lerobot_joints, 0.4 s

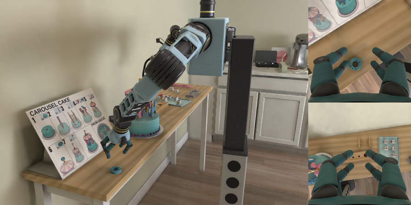R joints 104 116 -103 134 -112 69 -54, 383 -455 1195, 48 -13 -87, -26 -97 0, 27, tips 19 -22 131, 19 21 131, -19 22 131, -19 -22 131. L joints 25 80 -73 113 -123 24 -88, 374 291 941, 35 -32 -88, -66 -75 1, 56, tips 19 36 131, 19 -36 131, -19 -36 131, -19 36 131. Torso joints 910. Base. Camera -85 1294 1483, 27 -92 -29, -96 -28 0
{"right_j1.pos": 103.7, "right_j2.pos": 116.2, "right_j3.pos": -103.1, "right_j4.pos": 134.0, "right_j5.pos": -112.2, "right_j6.pos": 68.7, "right_j7.pos": -53.8, "right_grip.pos": 24, "right_thumb_x.pos": 18.6, "right_thumb_y.pos": -21.8, "right_thumb_z.pos": 130.8, "right_index_x.pos": 18.6, "right_index_y.pos": 21.5, "right_index_z.pos": 131.3, "right_middle_x.pos": -18.6, "right_middle_y.pos": 22.0, "right_middle_z.pos": 131.0, "right_ring_x.pos": -18.6, "right_ring_y.pos": -22.1, "right_ring_z.pos": 130.9, "left_j1.pos": 24.8, "left_j2.pos": 79.6, "left_j3.pos": -72.7, "left_j4.pos": 112.6, "left_j5.pos": -123.5, "left_j6.pos": 24.5, "left_j7.pos": -88.5, "left_grip.pos": 50, "left_thumb_x.pos": 18.7, "left_thumb_y.pos": 36.2, "left_thumb_z.pos": 131.0, "left_index_x.pos": 18.6, "left_index_y.pos": -35.9, "left_index_z.pos": 130.7, "left_middle_x.pos": -18.6, "left_middle_y.pos": -35.9, "left_middle_z.pos": 131.0, "left_ring_x.pos": -18.6, "left_ring_y.pos": 36.1, "left_ring_z.pos": 130.9, "t1.pos": 910.0, "forward.pos": 0.0, "left.pos": 0.0, "turn_left.pos": 0.0}

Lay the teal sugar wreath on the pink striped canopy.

{"right_j1.pos": 103.7, "right_j2.pos": 116.2, "right_j3.pos": -103.1, "right_j4.pos": 134.0, "right_j5.pos": -112.2, "right_j6.pos": 68.7, "right_j7.pos": -53.8, "right_grip.pos": 24, "right_thumb_x.pos": 18.6, "right_thumb_y.pos": -21.9, "right_thumb_z.pos": 130.8, "right_index_x.pos": 18.6, "right_index_y.pos": 21.2, "right_index_z.pos": 131.2, "right_middle_x.pos": -18.6, "right_middle_y.pos": 22.0, "right_middle_z.pos": 131.0, "right_ring_x.pos": -18.6, "right_ring_y.pos": -21.9, "right_ring_z.pos": 130.9, "left_j1.pos": 23.8, "left_j2.pos": 79.5, "left_j3.pos": -73.6, "left_j4.pos": 108.2, "left_j5.pos": -120.9, "left_j6.pos": 21.1, "left_j7.pos": -91.0, "left_grip.pos": 51, "left_thumb_x.pos": 18.7, "left_thumb_y.pos": 36.4, "left_thumb_z.pos": 131.0, "left_index_x.pos": 18.6, "left_index_y.pos": -36.3, "left_index_z.pos": 130.7, "left_middle_x.pos": -18.6, "left_middle_y.pos": -35.7, "left_middle_z.pos": 130.7, "left_ring_x.pos": -18.6, "left_ring_y.pos": 36.0, "left_ring_z.pos": 130.8, "t1.pos": 910.0, "forward.pos": 0.0, "left.pos": 0.0, "turn_left.pos": 0.0}
